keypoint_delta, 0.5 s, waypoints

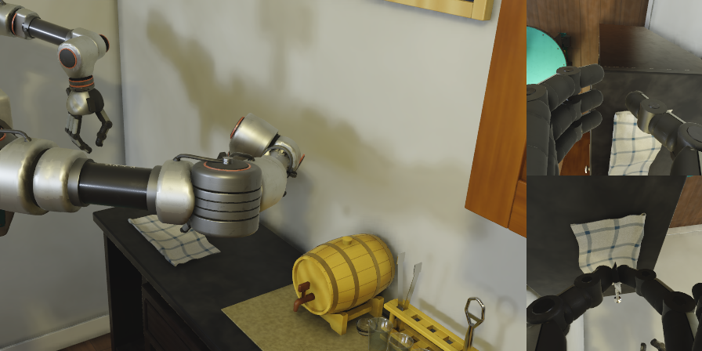R -85 634 1246, -35 88 33, -80 -10 -59, 0, tips 0 -9 145, 23 79 145, 0 8 147, -23 79 145. L -422 606 1569, 7 100 5, 82 -9 56, 19, tips 0 19 145, 23 -18 147, 0 -18 146, -23 -18 146. Base. Camera 1685, 1 40 92, 100 -4 0

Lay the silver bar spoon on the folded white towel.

R459579558482483524482481524t500509496i500500500m500484492r500500500 L500499499504500503497501498t500500500i500500500m500500500r500500500 B500500500
